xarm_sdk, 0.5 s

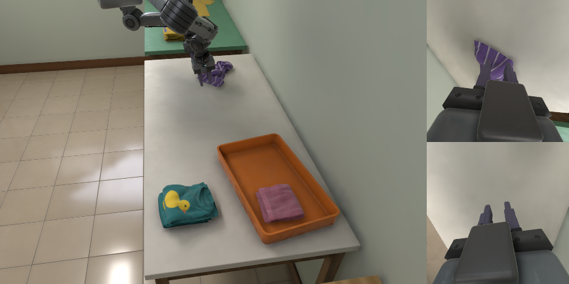R 284 -321 170, 16 14 -98, 98 -16 13, 30. L 361 -45 126, 21 -21 -96, -67 69 -29, 31. Base. Camera -240 -1597 933, 31 71 -63, 92 -40 0
right.set_servo_cartesian([283.7, -321.2, 170.2, 172.2, -9.3, 82.1])
right.set_gripper_position(268)
left.set_servo_cartesian([360.9, -45.1, 125.8, -163.0, 0.1, -135.9])
left.set_gripper_position(278)
base.move(0.0, 0.0, 0.0)

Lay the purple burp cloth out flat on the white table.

right.set_servo_cartesian([317.1, -279.3, 154.8, 172.6, -6.5, 99.9])
left.set_servo_cartesian([373.0, -17.4, 119.3, -166.5, 0.2, -137.7])
